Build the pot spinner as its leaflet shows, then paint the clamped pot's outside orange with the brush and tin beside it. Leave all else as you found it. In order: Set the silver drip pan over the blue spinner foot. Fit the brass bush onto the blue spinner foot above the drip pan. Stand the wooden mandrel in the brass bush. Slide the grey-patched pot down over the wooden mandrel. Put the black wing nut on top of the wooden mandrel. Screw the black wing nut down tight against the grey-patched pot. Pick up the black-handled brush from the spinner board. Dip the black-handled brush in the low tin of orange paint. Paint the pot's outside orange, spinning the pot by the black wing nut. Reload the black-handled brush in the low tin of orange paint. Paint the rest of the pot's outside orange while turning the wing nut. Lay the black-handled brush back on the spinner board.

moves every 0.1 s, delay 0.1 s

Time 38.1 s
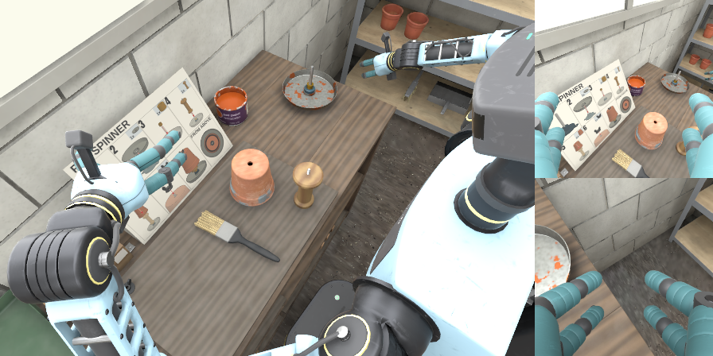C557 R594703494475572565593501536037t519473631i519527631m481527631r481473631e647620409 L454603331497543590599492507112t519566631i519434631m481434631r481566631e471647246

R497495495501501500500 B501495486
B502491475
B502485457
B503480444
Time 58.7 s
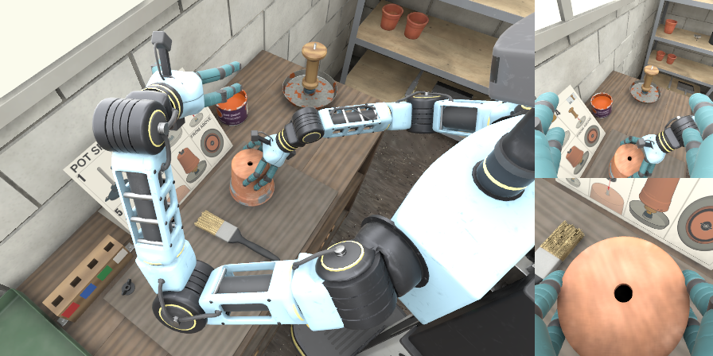C557 R491701389436577497496500600098t519443632i519557632m481558632r481442632e602663403 L473603370519543588598491483112t519566631i519434631m481434631r481566631e471647288

R502473502
R504463505499501501500
R511459514500504501500
R518460528500507501500e511486516
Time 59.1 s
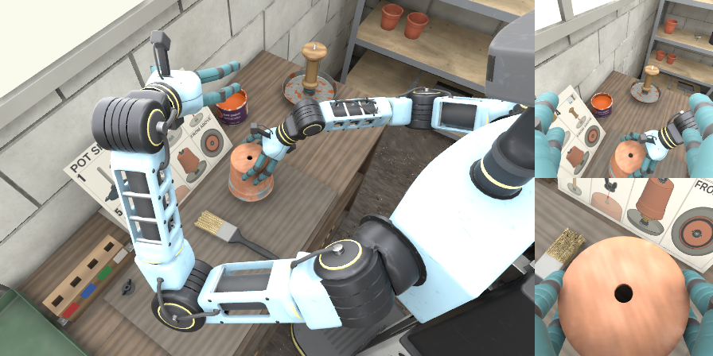C557 R491694390436577497496500600098t519443632i519557632m481558632r481442632e602661404 L472603371519543588598491483112t519566631i519434631m481434631r481566631e471647288

R524462542500510500500e518485519
R527464552500512500500e522484520
R529465556500513500500e523485519
R530465557500514500500e523485517
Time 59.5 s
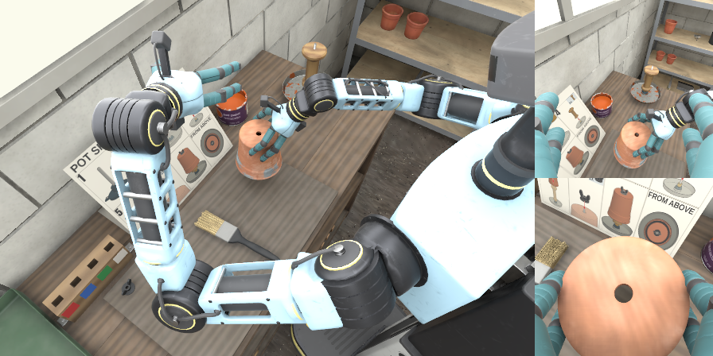C557 R498682403436577504508500600098t519443632i519557632m481558632r481442632e607657410 L473603371519543588598491483112t519566631i519434631m481434631r481566631e471647287

R530465556500514500500e522484516
R530464556501514501500e521483514
R530465557501514501500e519483513
R530465557501514500500e517482512
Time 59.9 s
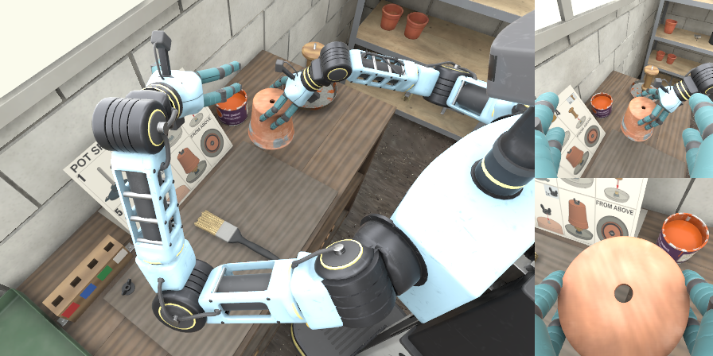C557 R508672422437577514523501597098t519443632i519557632m481558632r481442632e615652415 L473603371519543588598491483112t519566631i519434631m481434631r481566631e471647287

R530465557500514500500e515482511
R530465557500514500500e513481510
R530465557500514500500
R531465556501514500500
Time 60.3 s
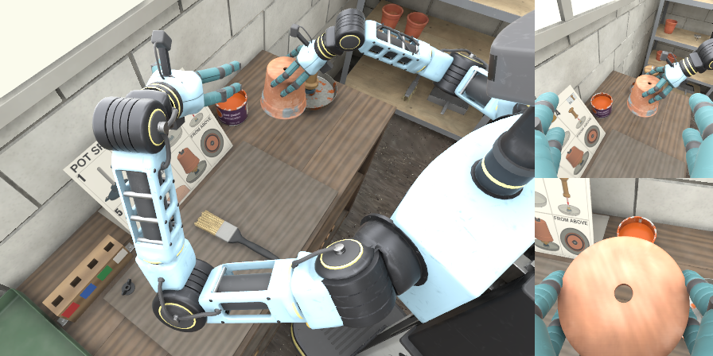C557 R517661442441577524538501593098t519443632i519557632m481558632r481442632e621646419 L473603371519543588598491483112t519566631i519434631m481434631r481566631e471647287

R530465555501514500500
R530465556501514500500
R530467556501514500500
R530469556501514500500
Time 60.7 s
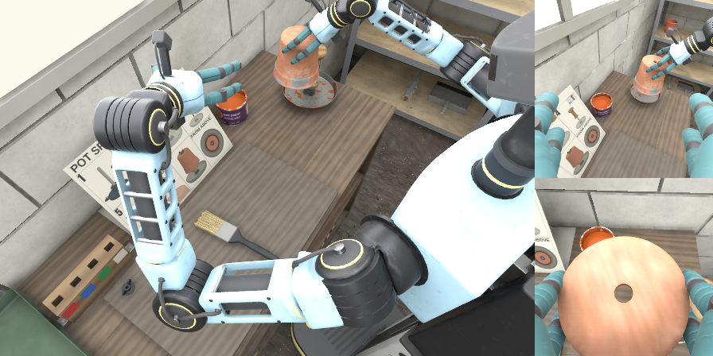C557 R526650461445577533552501586098t519443632i519557632m481558632r481442632e623640421 L473603371519543588598491483112t519566631i519434631m481434631r481566631e471647287

R531475557501515501500
R531481557501515501500e498482504
R529489552501514500500e497484503
R524493543501511500500e496487502
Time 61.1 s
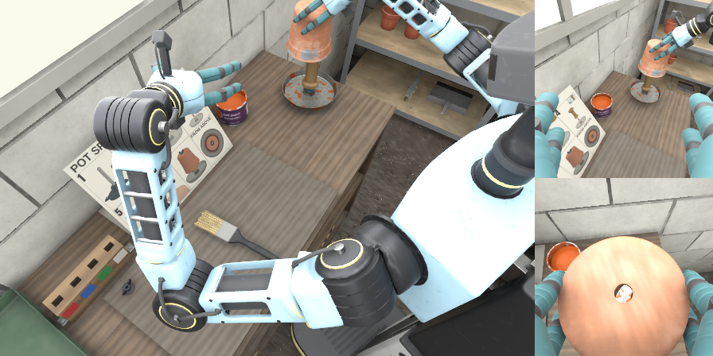C557 R536643481451577541565501576098t519443632i519557632m481558632r481442632e623635423 L473603371519543588598491483112t519566631i519434631m481434631r481566631e471647287

R516495528501507500500e495491501
R509496514501504500500
hold
hold
